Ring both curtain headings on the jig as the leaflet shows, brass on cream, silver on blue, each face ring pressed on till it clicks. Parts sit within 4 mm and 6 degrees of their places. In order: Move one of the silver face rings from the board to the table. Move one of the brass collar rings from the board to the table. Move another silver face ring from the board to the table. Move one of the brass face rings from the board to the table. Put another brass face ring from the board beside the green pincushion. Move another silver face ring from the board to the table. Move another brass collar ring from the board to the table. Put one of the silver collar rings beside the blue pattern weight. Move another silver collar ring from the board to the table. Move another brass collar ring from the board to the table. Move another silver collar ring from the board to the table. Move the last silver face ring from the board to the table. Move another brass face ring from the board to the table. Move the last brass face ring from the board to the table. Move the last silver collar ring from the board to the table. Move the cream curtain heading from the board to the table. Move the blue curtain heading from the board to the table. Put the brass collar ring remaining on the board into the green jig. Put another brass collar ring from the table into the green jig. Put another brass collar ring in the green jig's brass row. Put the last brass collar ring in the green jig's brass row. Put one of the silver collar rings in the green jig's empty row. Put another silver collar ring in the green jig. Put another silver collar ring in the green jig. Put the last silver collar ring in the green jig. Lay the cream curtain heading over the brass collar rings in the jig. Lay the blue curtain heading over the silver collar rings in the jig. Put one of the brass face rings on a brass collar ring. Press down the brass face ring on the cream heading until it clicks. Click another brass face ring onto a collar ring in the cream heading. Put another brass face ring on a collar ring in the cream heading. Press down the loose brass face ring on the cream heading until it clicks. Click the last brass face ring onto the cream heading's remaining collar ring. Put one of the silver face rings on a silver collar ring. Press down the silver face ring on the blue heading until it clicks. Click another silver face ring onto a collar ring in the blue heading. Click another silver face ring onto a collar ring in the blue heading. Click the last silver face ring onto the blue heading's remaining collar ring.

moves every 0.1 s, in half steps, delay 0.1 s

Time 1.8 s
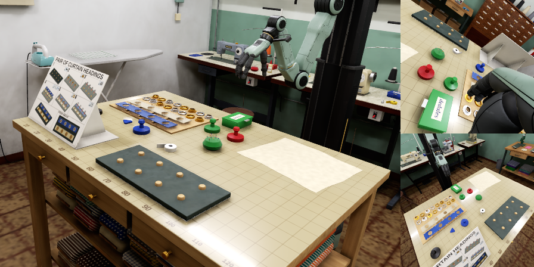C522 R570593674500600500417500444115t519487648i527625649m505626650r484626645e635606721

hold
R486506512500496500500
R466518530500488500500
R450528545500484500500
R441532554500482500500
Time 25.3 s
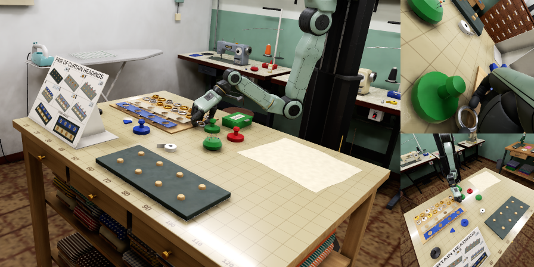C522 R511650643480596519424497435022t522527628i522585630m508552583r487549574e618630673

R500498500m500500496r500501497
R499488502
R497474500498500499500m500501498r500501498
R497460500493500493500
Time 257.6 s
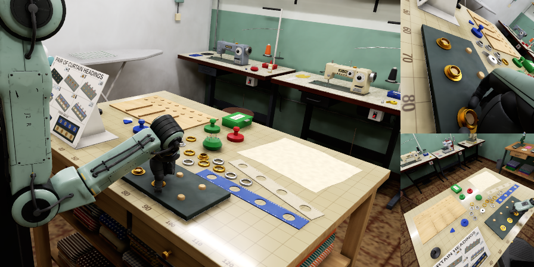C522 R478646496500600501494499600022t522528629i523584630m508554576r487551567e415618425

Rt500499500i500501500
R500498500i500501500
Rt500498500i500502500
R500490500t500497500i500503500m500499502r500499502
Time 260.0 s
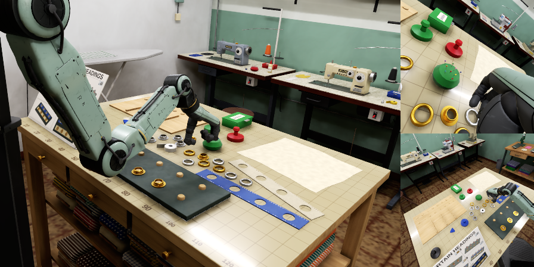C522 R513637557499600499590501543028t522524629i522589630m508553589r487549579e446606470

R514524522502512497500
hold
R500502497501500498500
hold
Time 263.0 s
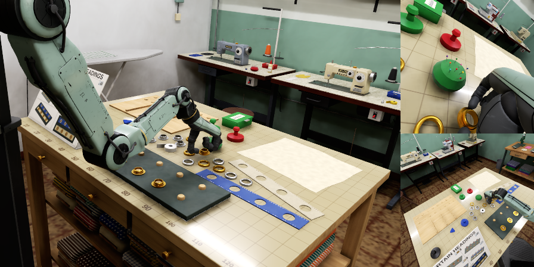C522 R514638558501600500593499537022t522528629i523584630m508553577r487550569e446606471

R490424453497510500500
R484454424499514502500
R480482401499516502500
R478496395499518502500
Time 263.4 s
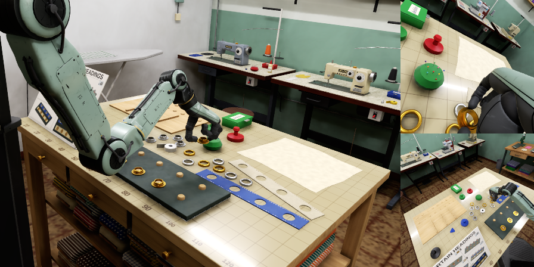C522 R510630543501600500596499528022t522528629i523584630m508554576r487551568e442610463

R476500394499520502500
R478500395497520500500
R478500395497520500500
R478500395497520500500
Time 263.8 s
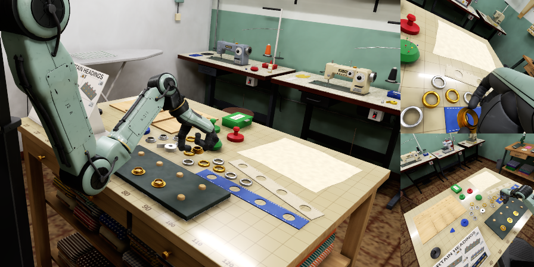C522 R505629517501600501599499512022t522528629i523584630m508554576r487551568e434615449

R478502395497518500500
R479502393499518502500
R478504395499520502500
R478508395497520500500
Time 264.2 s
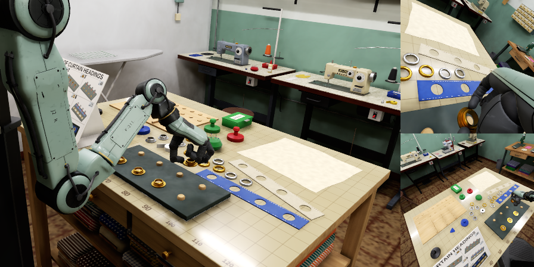C522 R500630497501600501600499499022t522528629i523584630m508554576r487551568e425618434

R479512403497518500500
R482514420497514500500
R489510447497510500500
R496504478
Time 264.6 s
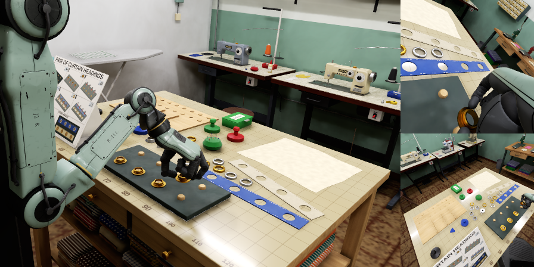C522 R496632480501600500599500489022t522528629i523584630m508554576r487551568e416618423

hold
hold
R500522500
R498542499
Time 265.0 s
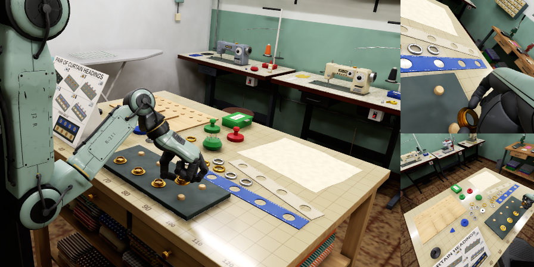C522 R497634479500600500599500488022t522528629i523584630m508554576r487551568e415618422

R498548499
R498546499
R500538500
R500528500
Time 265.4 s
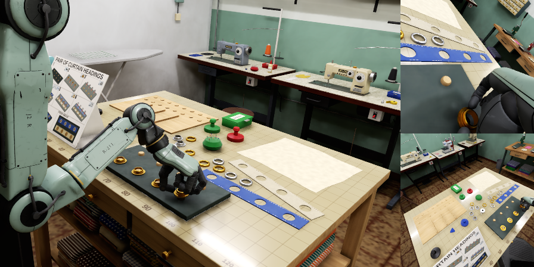C522 R496645479500600499599500488022t522528629i523584630m508554576r487551568e412617418

R500514500
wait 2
Rt500502500i500498500
R500500500t500501500i500499500
R500498500t500499500i500501500
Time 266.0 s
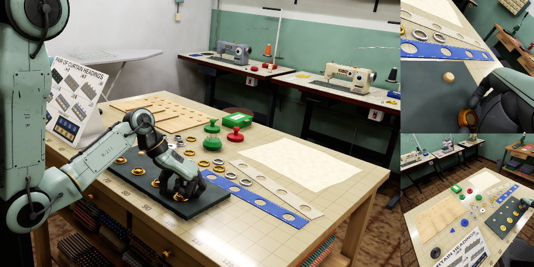C522 R496646479500600500599500488022t522528629i523584630m508554576r487551568e412617417

hold
R500496500t500498500i500502500
R500490500t500497500i500504500m500499505r500499504
R500462503i499503500m500498508r500499506
R500434510i499502500m500498509r500499506
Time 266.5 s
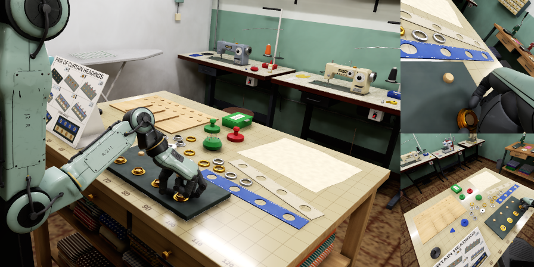C522 R496644479500600500599500488026t522525629i523587630m508553579r487550570e413617419

R499430539m500500507r500499507
R497444569i500501500m500501505r500499506
R496468591499498502500
R495490602
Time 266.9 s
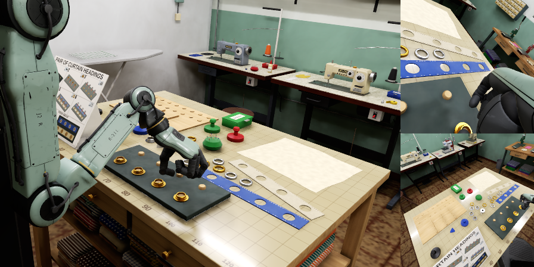C522 R496630493501600500599499489027t522524629i522588630m508552589r487549579e423618431

R495498605500498503500m500500501
R496500604
R495500602502498501500
R495500602502496501500
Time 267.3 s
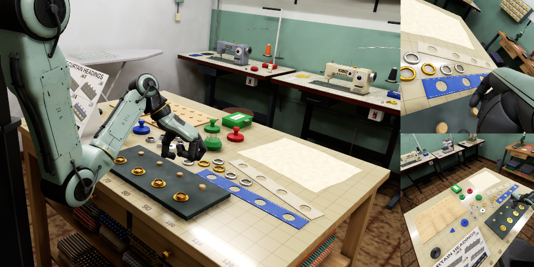C522 R495630513500600499599500489027t522524629i522589630m508552589r487549579e431616449

R496500604
R496500604501498498500
R496498604501498498500
R495498602503498500500
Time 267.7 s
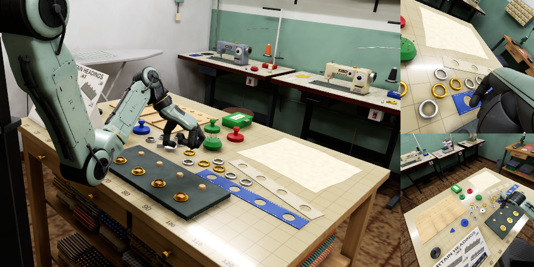C522 R494630536500600498600500491027t522524629i522589630m508552589r487549579e435610466

R495500602
R496502604502496501500
R496504604
R496510601503498500500
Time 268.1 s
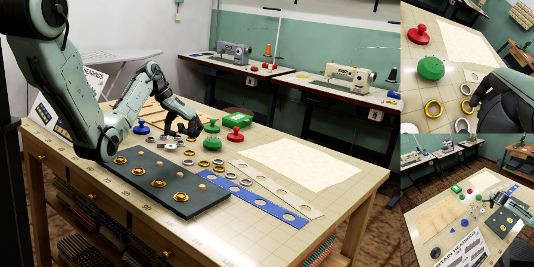C522 R493630560500600498600500493027t522524629i522589630m508552589r487549579e438600483

R496522591503498500500
R496532581
R498538568503498500500
R499540556
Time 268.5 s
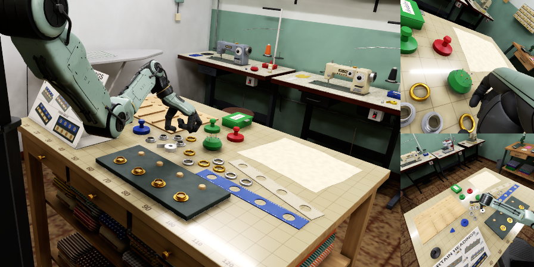C522 R492636580500600498600500494027t522524629i522589630m508552589r487549579e439589497

R499530536
R499512514
hold
hold
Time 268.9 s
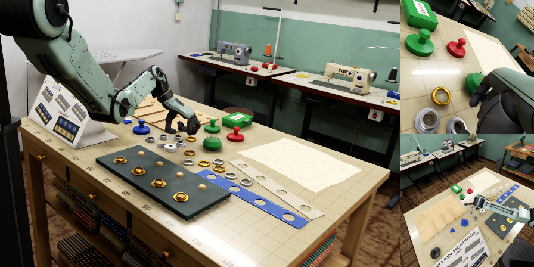C522 R491640586500600499600500494027t522524629i522589630m508552589r487549579e440586501

R501502498
hold
R498518499
R497542498503498500500
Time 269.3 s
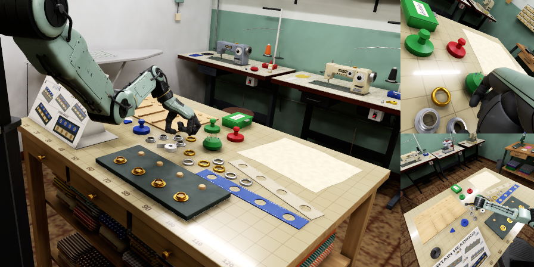C522 R492641586500600499600500495027t522524629i522589630m508552589r487549579e440586500

R496552495
R500544497
R500528500
hold
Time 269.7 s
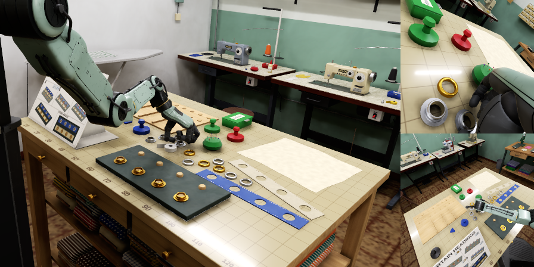C522 R491651586500600500600500495027t522524629i522588629m508552590r487549579e439587499

hold
Rt500502500i500499501
Rt500505500i500496501
hold
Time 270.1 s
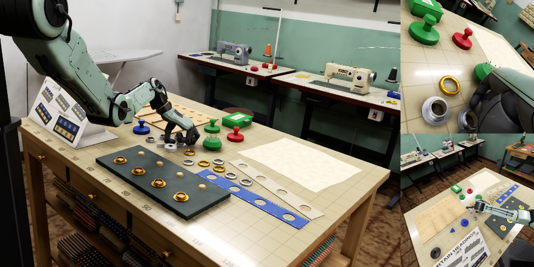C522 R491651586500600501600500495025t522526629i522587630m508552590r487549579e439587499

Rt500504500i501496501
Ri501496501
Rt500498500i500499500
Rt500500499i500497499m500500498r500500498
